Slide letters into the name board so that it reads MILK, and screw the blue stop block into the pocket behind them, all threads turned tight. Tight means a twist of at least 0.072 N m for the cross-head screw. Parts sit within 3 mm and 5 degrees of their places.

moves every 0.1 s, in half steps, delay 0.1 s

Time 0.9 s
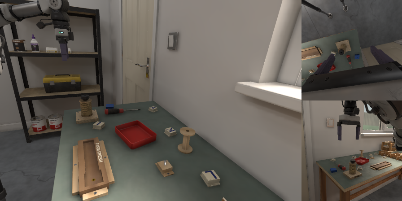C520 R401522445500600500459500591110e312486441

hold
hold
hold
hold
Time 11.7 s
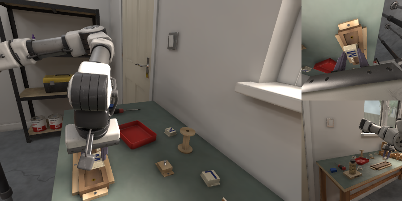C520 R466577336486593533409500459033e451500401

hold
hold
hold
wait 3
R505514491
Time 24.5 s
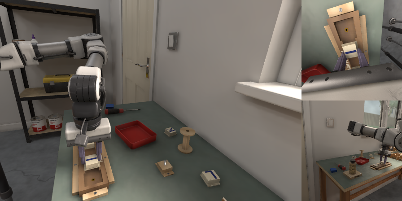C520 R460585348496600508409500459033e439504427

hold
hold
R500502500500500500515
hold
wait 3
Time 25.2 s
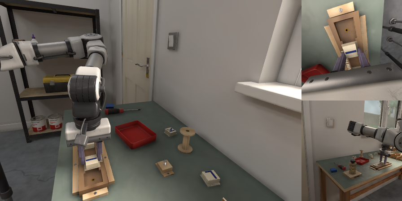C520 R460585348496600508409500459048e439504428

hold
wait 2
R503496495495498497500
R506492489491498495500
R507490488489498494500
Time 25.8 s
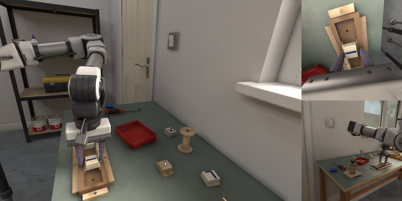C520 R460585347498600505409500459048e439504429

R506490489489498494500
hold
hold
R501500498
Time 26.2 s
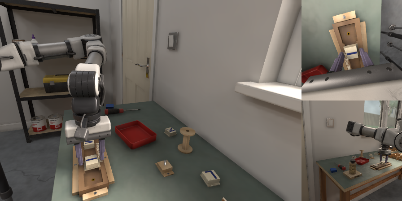C520 R461583345500600500409500458048e437505430

hold
R500500500500500500460
R500500500500500500460
R500500500500500500460
hold
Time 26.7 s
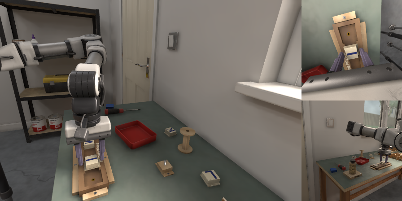C520 R461583345500600500409500458040e438505430

R500500500500500500466
hold
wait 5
R500484500
R502468496
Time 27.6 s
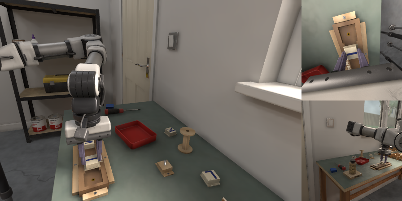C520 R461583345500600500409500458033e437504430

R508464481
R515474463
R522488450504500502500
R520500450507500504500
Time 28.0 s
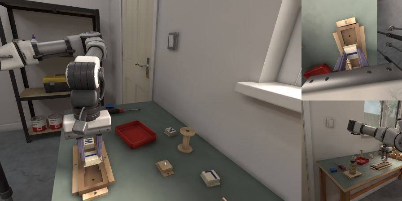C520 R463577340500600500409500458033e441502424

R515514463505502503500
R510522478
R505516491502500501500
R502506496
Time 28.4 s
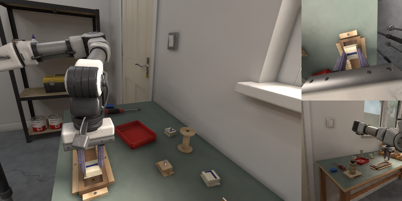C520 R466580333498600503409500459033e446504417

hold
hold
hold
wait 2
R499514497
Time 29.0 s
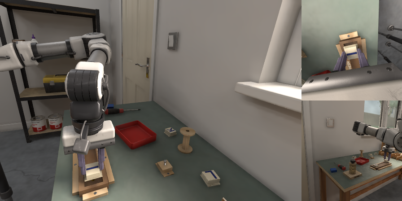C520 R466580333498600504409500458033e446503417

R499526497
R499530497500502500500
R499524502
R495512513
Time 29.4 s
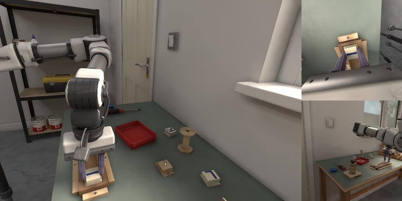C520 R466585333498600504409500459033e447506416

R488504527
R478504550
R471502568
R463500582500500500500
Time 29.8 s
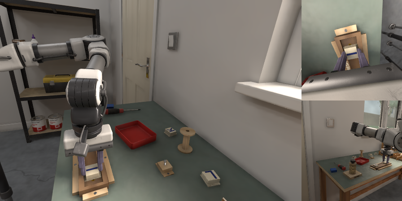C520 R462586342498600504409500459033e442505424

R462500588
R463500582
R469500567
R480500546
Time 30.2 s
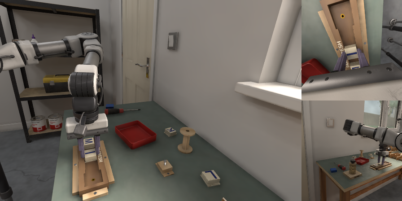C520 R455586358498600504409500459033e429503439

R488500527
R495500513
hold
R500500500
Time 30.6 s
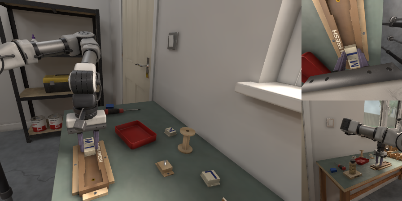C520 R453586362498600504409500459033e426502442

hold
R500500500500500500523
hold
hold
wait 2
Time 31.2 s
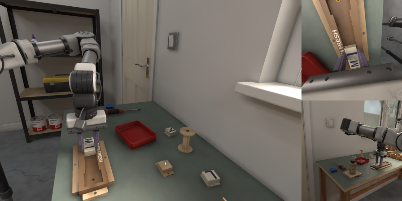C520 R453586362498600504409500459047e426502442

hold
hold
hold
R503480499e497496501
R511462497500502500500e498488499
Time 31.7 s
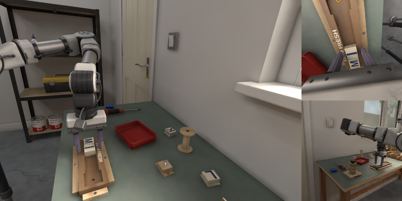C520 R453584362498600504409500459056e426502442

R540456492502512501500e512486486
R577464487504530502500
R608476485505556503500
R623486486508576502500
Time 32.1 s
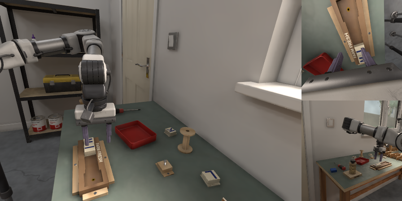C520 R467577360498600506402500479056e431500436

R632492486509584500500
R635494486510584498500
R634498483508582498500
R634500478507580495500
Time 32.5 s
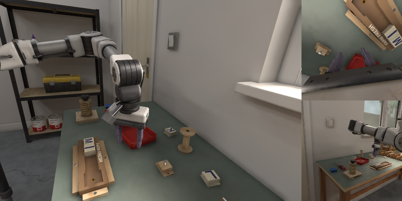C520 R495575356504599512407499537056e442503423

R634500474506578494500
R634502469506576494500
R632504464506576492500
R632504457505574491500
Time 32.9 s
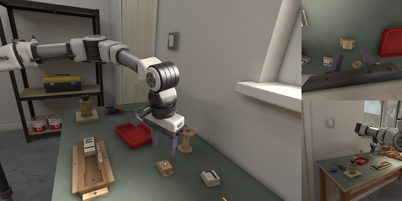C520 R522575350514598511440500580056e451507407

R626508454502566492500
R617512456502556492500
R590520467501536494500
R561524478500516496500
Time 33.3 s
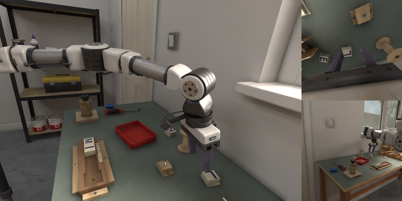C520 R545577341522597506475500597056e456514386

R532516492
hold
R502500501
hold
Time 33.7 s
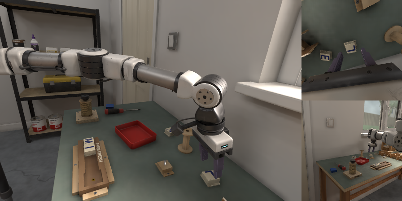C520 R549579340523597505477500597056e457516381

hold
R507520499
R513540498501502498500
R511548497
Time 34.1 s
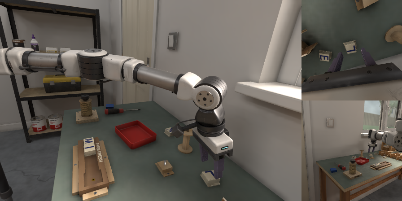C520 R550583340523597505477500597056e457519378

R507536499
R502518501
hold
R500500500
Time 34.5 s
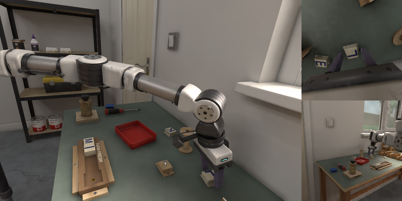C520 R551588340524597506477500597056e457522377

hold
R500500500
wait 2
R500500500500500500460
R500500500500500500460
R500500500500500500460
hold
R500500500500500500460
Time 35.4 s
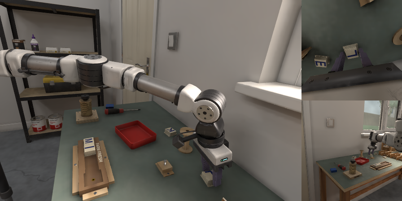C520 R551587340524597506477500597033e457522377

R500500500500500500490
R500500500500500500490
R500500500500500500490
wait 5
R500480500
R498456499
R484436496500496500500
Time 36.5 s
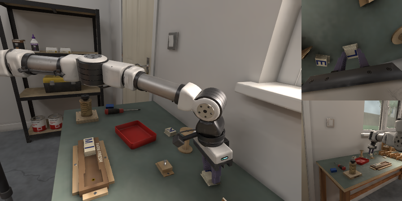C520 R551582340524597506477500597033e457519378

R462436495500490500500
R428452498500464500500
R397474506502438501500
R377492509502418501500
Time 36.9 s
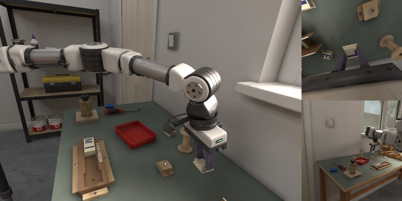C520 R537574339522597511455500589033e455510391

R371498508502412501500
R368500505500410500500
R367500499500410500500
R365500494501412503500
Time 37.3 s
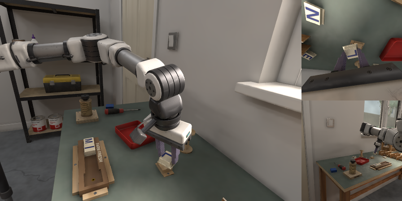C520 R511574341513597521411501547033e452504401

R366500488501416503500
R369500482502416501500
R370500476500418500500
R375504472500426500500
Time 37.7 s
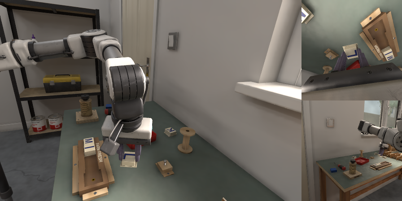C520 R484574338498597524401501489033e450501405

R387514469499438502500
R422528476501460503500
R457536486499480502500
R482528495
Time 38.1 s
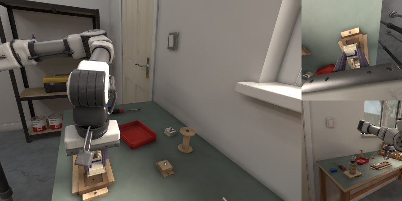C520 R467579333490597523408500460033e450502406

hold
hold
hold
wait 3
R501514498
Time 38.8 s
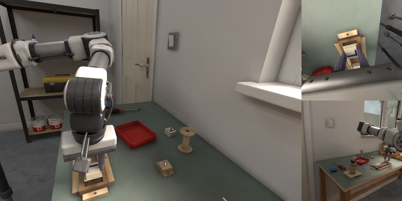C520 R466580333490597522409500459033e450503406

R501528498500498500500
R501530498
R499524502
R493512512
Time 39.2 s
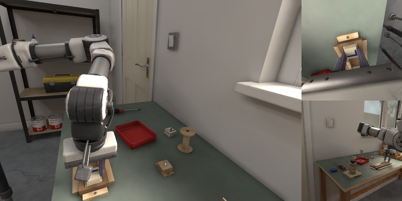C520 R466585333490597522409500459033e451506405

R487504529
R478502550
R471502566
R469500572
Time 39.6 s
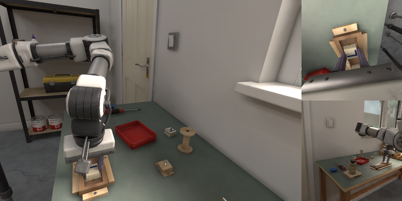C520 R462586342490597522409500459033e447505414

R471500566
R479500548
R487500529
hold
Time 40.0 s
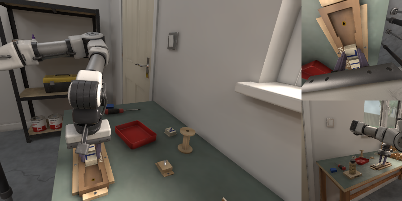C520 R457586352490597522409500458033e442503423

R498500504
hold
hold
R500500500500500500523
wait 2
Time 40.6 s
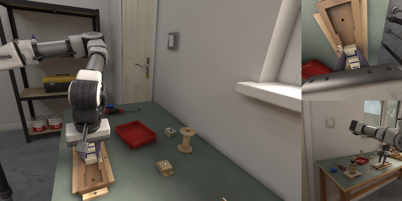C520 R457586353490597522409500459033e442503424

hold
hold
hold
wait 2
R502478501
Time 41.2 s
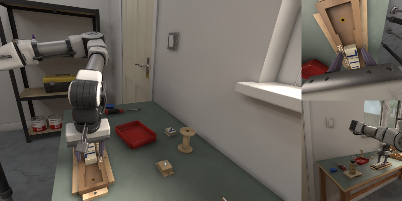C520 R457586353490597522409500459056e442503424

R510458507
R535452528498498499500
R564462550496498498500
R588478565492496498500
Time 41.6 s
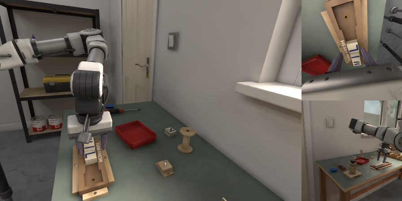C520 R462578356490597521409500458056e438498428

R603492571490494497500
R608502573489492494500
R610504574490492493500
R611504573488494493500
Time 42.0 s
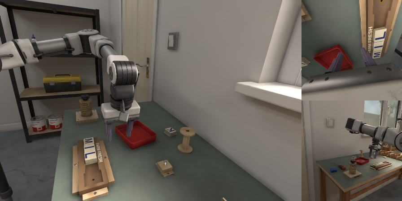C520 R483576371492599514411499454056e434501434

R613504574488494493500
R614504572489494492500
R614504572490492493500
R611506573490494493500
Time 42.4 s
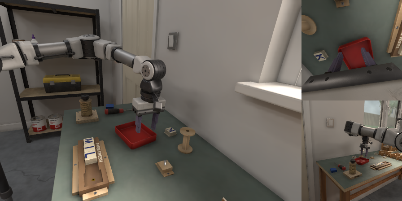C520 R506577386496600505413499450056e436507433

R605508572492494494500
R582510559
R556510544
R529508522
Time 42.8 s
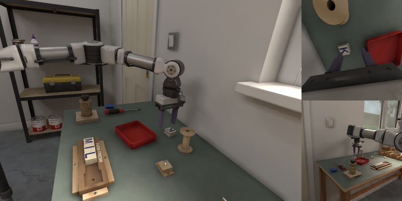C520 R526578400499600500415499447056e441512427

hold
hold
hold
hold
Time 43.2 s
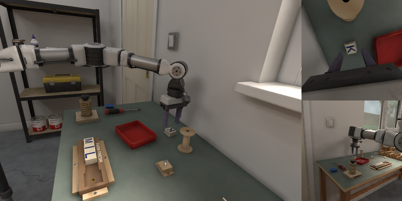C520 R528579402499600501415500447056e442513426

R504522502498500499500
R504544505
R503550504498500499500
R500538500
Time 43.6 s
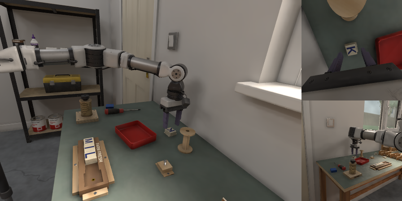C520 R529584402500600500415500447056e442516426

R500520500
hold
hold
hold
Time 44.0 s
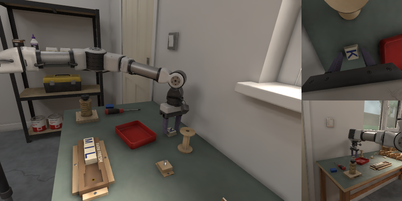C520 R529588402500600500415500447056e442518426

hold
R500500500500500500460
R500500500500500500460
R500500500500500500460
hold
R500500500500500500460
R500500500500500500490
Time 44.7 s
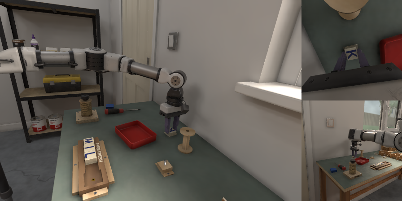C520 R529588402500600500415500447033e442518426

R500500500500500500490
R500500500500500500490
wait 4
R500480500
R497456496500502500500
R489432487500514500500
R477424472500532500500
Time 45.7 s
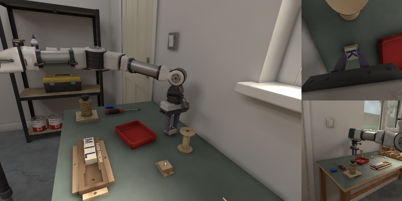C520 R528582402500600500414500448033e441514427

R462434457500560500500
R450452444497582501500
R442472435497594501500
R438486433499598502500
